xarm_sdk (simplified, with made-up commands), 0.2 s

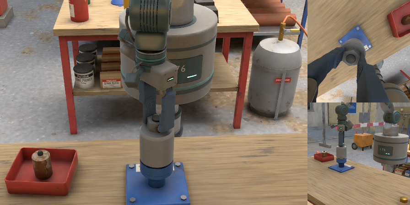R 558 -218 194, 0 0 -100, -90 -43 0, 39. Camera 1311 -431 721, -82 24 -53, 28 96 0
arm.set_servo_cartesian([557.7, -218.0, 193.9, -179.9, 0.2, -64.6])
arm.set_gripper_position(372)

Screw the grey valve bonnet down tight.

arm.set_servo_cartesian([557.8, -218.5, 193.5, -180.0, 0.3, -64.7])
arm.set_gripper_position(280)
